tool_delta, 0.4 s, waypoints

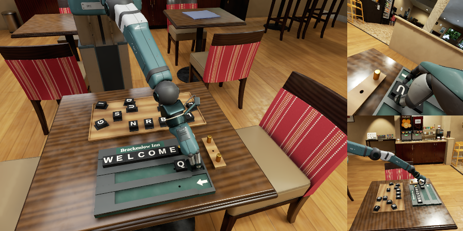R 76 534 439, 27 96 6, 22 0 -98, 21, tips 15 21 125, 15 72 125, 6 43 73. Camera 1328, 1 62 78, 100 -1 0

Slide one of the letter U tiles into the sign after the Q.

R501500500500500500484t500508498i501492498m500500499
